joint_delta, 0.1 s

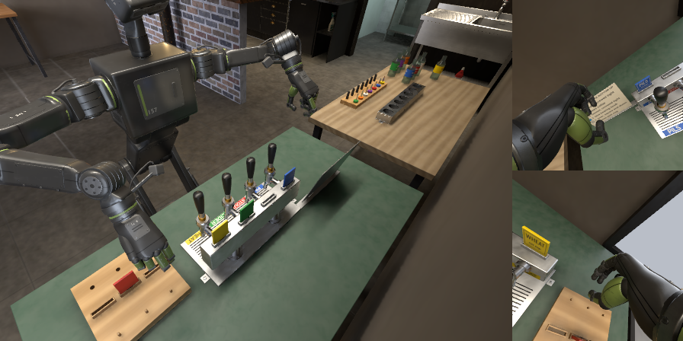R joints 107 62 -108 103 -110 57 -131, 548 -302 1022, 1 2 -100, 100 0 1, 20, tips 15 29 124, 23 64 125, 6 64 125, -10 40 67, -21 39 60. L joints 97 64 -72 112 75 -87 48, 486 286 1139, 0 -1 -100, -100 -3 0, 17, tips 17 -24 106, 17 -70 108, 6 -43 74, -10 -40 66, -21 -40 59. Torso joints 439. Base. Camera 903 -372 1590, -49 54 -69, 72 70 3

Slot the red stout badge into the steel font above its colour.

R483582487541478470462501t500500500i500500499m500500500r500500500l500500500 L499500499500499501500501t500501500i499500499m500500500r500500500l500500500 T501 B500500500
